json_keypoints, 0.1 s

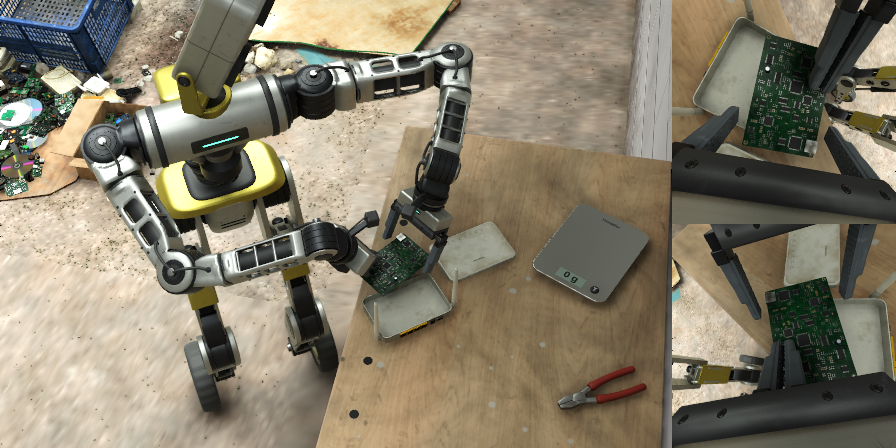R 368 227 82, -22 57 -79, 94 35 -1, 5. L 374 301 77, 14 -40 -91, -93 -35 1, 110. Camera 1466 -153 1617, -61 17 -77, 33 94 -6
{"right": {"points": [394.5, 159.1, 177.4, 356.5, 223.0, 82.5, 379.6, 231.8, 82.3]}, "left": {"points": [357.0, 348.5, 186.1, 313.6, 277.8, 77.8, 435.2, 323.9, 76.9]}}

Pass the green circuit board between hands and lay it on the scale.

{"right": {"points": [394.5, 159.0, 177.6, 358.7, 223.9, 82.6, 377.4, 231.0, 82.5]}, "left": {"points": [356.9, 348.6, 186.3, 318.7, 279.9, 77.9, 429.9, 322.1, 77.2]}}
